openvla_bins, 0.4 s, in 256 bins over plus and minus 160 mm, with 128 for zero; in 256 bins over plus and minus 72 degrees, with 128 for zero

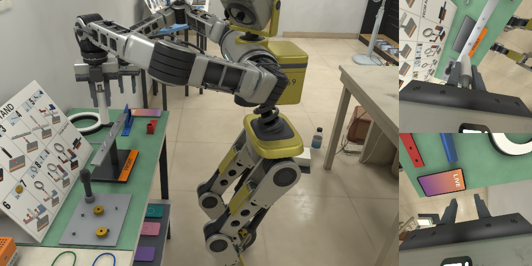R -303 -182 1404, -1 86 52, -100 0 -1, 40. L -278 -89 944, -1 86 51, 98 -9 17, 24. Base. Camera 1472, 1 -86 -52

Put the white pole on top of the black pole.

128 128 128 128 128 128 92 129 131 135 128 128 128 0 128 128 128
